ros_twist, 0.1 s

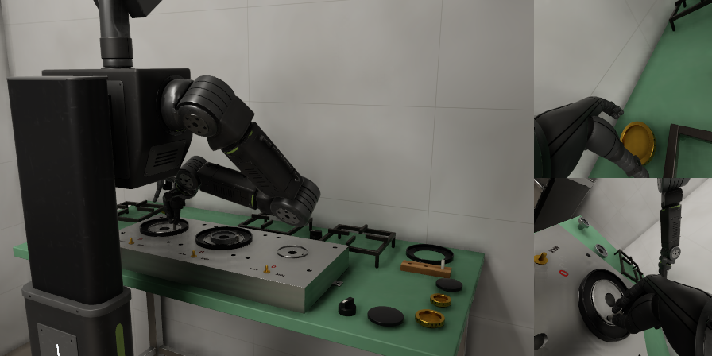R 310 86 95, 17 12 -98, 33 93 17, 0, tips 12 31 105, 20 42 105, 5 45 105, -8 35 51, -18 34 46. L 605 354 55, 0 0 -100, -86 50 0, 81, tips 13 10 103, 20 -88 104, 5 -89 105, -8 -34 55, -18 -33 50. Base. Camera -738 -784 521, 86 47 -22, 48 -88 -1

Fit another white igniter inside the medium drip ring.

right_twist: {linear: {x: 0.009, y: 0.005, z: -0.009}, angular: {x: -0.15, y: 0.26, z: 0.00}}
right_gripper: {position: 0.000}
right_thumb: {thumb_x: 0.000, thumb_y: 0.000, thumb_z: 0.000}
right_index: {index_x: 0.000, index_y: 0.000, index_z: 0.000}
right_middle: {middle_x: 0.000, middle_y: 0.000, middle_z: 0.000}
right_ring: {ring_x: 0.000, ring_y: 0.000, ring_z: 0.000}
right_little: {little_x: 0.000, little_y: 0.000, little_z: 0.000}
left_twist: {linear: {x: 0.000, y: 0.000, z: 0.000}, angular: {x: 0.00, y: 0.00, z: 0.00}}
left_gripper: {position: 0.081}
left_thumb: {thumb_x: 0.000, thumb_y: 0.000, thumb_z: 0.000}
left_index: {index_x: 0.000, index_y: 0.000, index_z: 0.000}
left_middle: {middle_x: 0.000, middle_y: 0.000, middle_z: 0.000}
left_ring: {ring_x: 0.000, ring_y: 0.000, ring_z: 0.000}
left_little: {little_x: 0.000, little_y: 0.000, little_z: 0.000}
cmd_vel: {linear: {x: 0.000, y: 0.000}, angular: {z: 0.00}}
